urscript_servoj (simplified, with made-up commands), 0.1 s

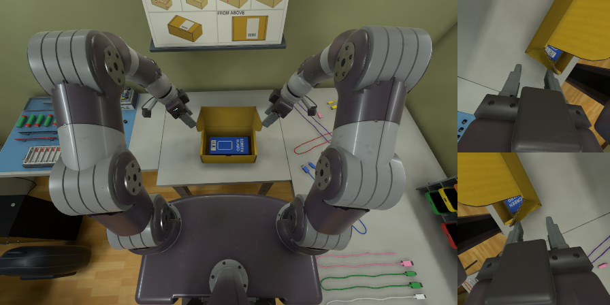R joints 6 17 25 97 31 47 -99, 442 -143 961, 0 38 -92, 94 -31 -12, 50. L joints 6 14 31 95 30 47 -94, 439 144 960, 1 -36 -93, -92 -37 14, 50. Torso joints 683. Base. Head 0 63. Camera 6 0 1538, 45 0 -89, 0 -100 0
right: servoj([0.1030, 0.2940, 0.4435, 1.6968, 0.5446, 0.8210, -1.7335])
right: rq_move(120)
left: servoj([0.0966, 0.2369, 0.5340, 1.6549, 0.5238, 0.8148, -1.6403])
left: rq_move(121)
set_torso([0.683])
set_base([0.000, 0.000, 0.0000])
set_head([0.0017, 1.1002])

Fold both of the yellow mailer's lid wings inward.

right: servoj([0.1075, 0.2943, 0.4798, 1.6714, 0.6540, 0.8534, -2.1534])
left: servoj([0.1036, 0.2372, 0.5839, 1.6122, 0.6379, 0.8574, -2.0765])
left: rq_move(120)
set_torso([0.684])
set_base([0.000, 0.000, 0.0004])
set_head([0.0036, 1.0983])
